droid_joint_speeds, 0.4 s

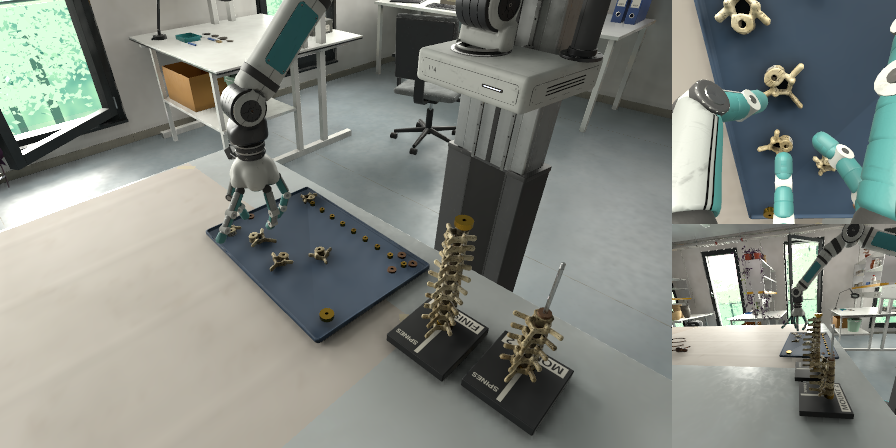R joints 3 57 81 0 42 -134, 679 -27 86, 0 0 -100, -66 76 0, 56, tips 0 -36 147, 112 -37 130, 21 29 147, -21 29 147, -113 -37 129. Torso joints 887. Base. Camera 974 721 626, -45 -68 -59, -83 56 -2

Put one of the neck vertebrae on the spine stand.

[0.08, 0.11, -0.14, -0.01, 0.02, -0.17, 0.64, 0.000, 0.000, 0.000, 0.000, 0.000, 0.000, 0.000, 0.000, 0.000, 0.000, 0.000, 0.000, 0.000, 0.000, 0.000, 0.000, 0.000, 0.000, 0.000]
